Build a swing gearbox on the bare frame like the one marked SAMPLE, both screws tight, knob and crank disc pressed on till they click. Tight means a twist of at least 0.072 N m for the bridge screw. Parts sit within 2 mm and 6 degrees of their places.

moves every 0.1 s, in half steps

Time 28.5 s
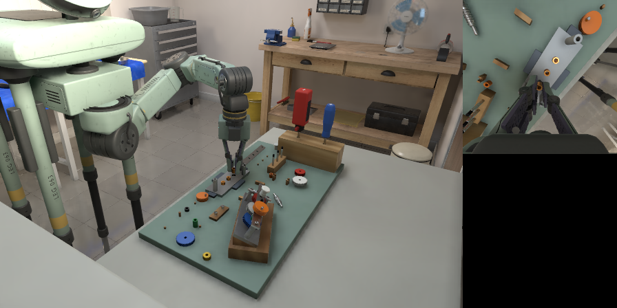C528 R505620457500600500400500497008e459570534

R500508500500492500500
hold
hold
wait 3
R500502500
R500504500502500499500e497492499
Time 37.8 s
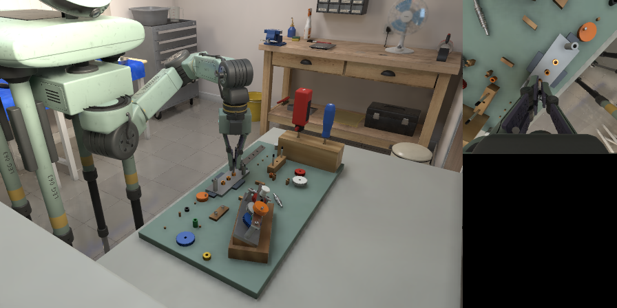C528 R505614455500600501400500494007e461569532

hold
hold
hold
hold
R500484500e494486496
R502464499500500500503
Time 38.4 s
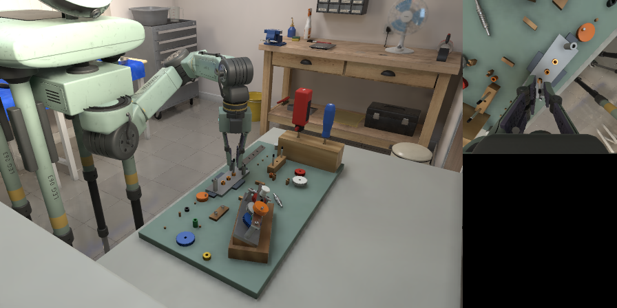C528 R505612455500600501400500494014e460568532

R510446503
R523444508
R549468514e514488488
R573496520e525502488
R584514526e531512487
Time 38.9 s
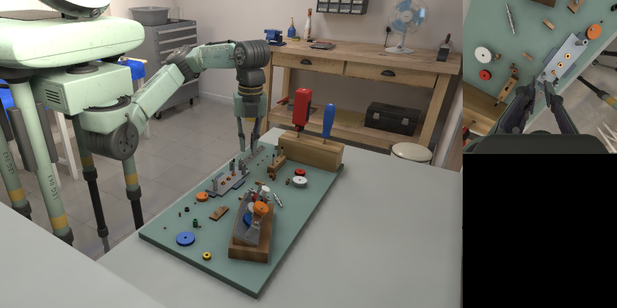C528 R517604459500600500400500494017e463564529

R584518526e531514487
R574516522499498498500
R564516519
R545516514
R525514509
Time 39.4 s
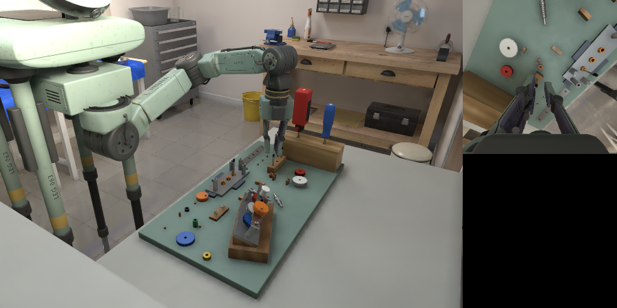C528 R533608464500600500400500493017e471568526

R512510504
R504506500
hold
hold
hold
R500506500
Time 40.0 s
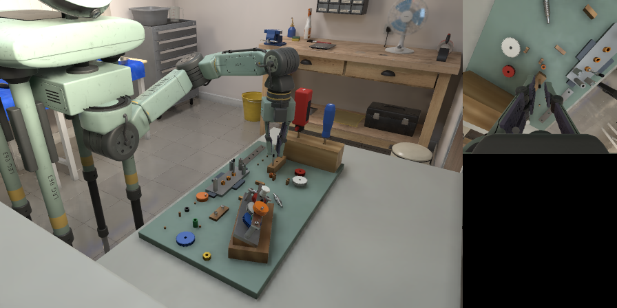C528 R534609464500600500400500493017e472569526

R500512500
R500520500
R500522500e499506503
R500520500e499504503
R500514500e499504503
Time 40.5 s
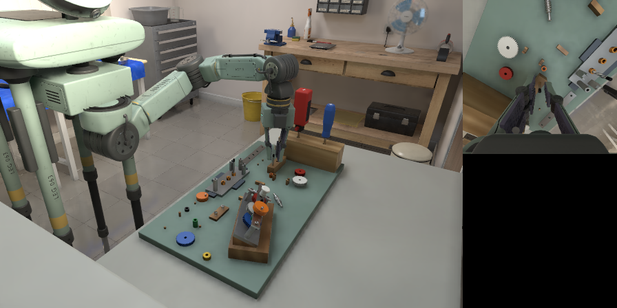C528 R534614464500600500400500493017e472571527

R500508500
hold
R500502500
R500500500500500500483
hold
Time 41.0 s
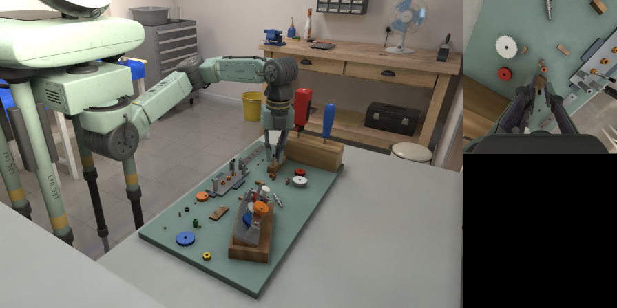C528 R534615464500600500400500493016e472571527

hold
hold
hold
hold
hold
